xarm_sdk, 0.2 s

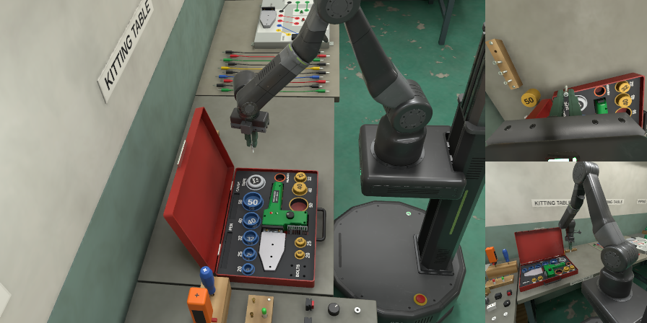R 519 27 119, 1 0 -100, -98 18 -1, 8. Base. Camera 313 1118 1191, 15 -68 -72, -99 -12 -9
arm.set_servo_cartesian([518.6, 26.7, 118.8, -179.7, 0.1, -100.3])
arm.set_gripper_position(65)
base.move(0.0, 0.0, 0.0)

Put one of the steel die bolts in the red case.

arm.set_servo_cartesian([490.1, 73.6, 119.3, -179.9, 0.3, -100.3])
arm.set_gripper_position(3)
base.move(-0.1, 0.1, 0.0)
